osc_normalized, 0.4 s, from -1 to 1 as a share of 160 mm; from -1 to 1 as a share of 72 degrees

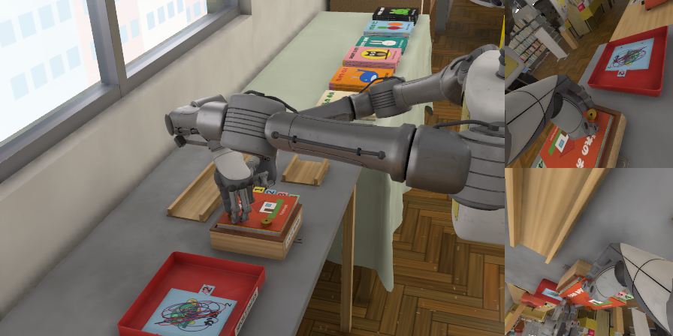R 624 -137 68, -1 100 2, -14 2 -99, 0, tips 18 44 132, 19 57 133, 7 48 68, -11 46 60. L 604 14 89, 0 0 -100, 75 -66 0, 33, tips 15 -26 135, 25 -75 135, 7 -75 135, -11 -43 71. Base. Camera 139 1069 816, 32 -82 -47, -94 -34 -5

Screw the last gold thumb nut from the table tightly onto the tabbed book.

[0.001, 0.002, 0.000, 0.000, 0.000, 0.000, 1.00, 0.000, 0.000, 0.000, 0.000, 0.000, 0.000, 0.000, 0.000, 0.000, 0.000, 0.000, 0.000, 0.000, -0.003, 0.000, -0.003, 0.000, 0.709, 0.37, 0.000, 0.000, 0.000, 0.000, 0.000, 0.000, 0.000, 0.000, 0.000, 0.000, 0.000, 0.000, 0.000, 0.000, 0.000]
